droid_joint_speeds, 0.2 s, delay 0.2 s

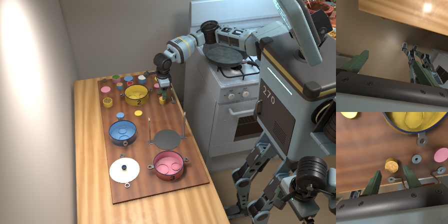R joints 80 66 -85 90 82 -77 25, 450 -446 73, 0 0 -100, 0 -100 0, 54. L joints 107 92 -83 130 100 -102 39, 277 420 266, -1 0 -100, 0 -100 0, 110. Torso joints 511. Base. Camera 745 735 1097, -19 -70 -69, -97 26 0

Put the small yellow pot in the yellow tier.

[-0.11, -0.07, -0.02, -0.10, -0.05, 0.12, -0.02, 0.63, 0.00, 0.00, 0.00, 0.00, 0.00, 0.00, 0.00, 0.00, 0.000, 0.000, 0.000, 0.00]
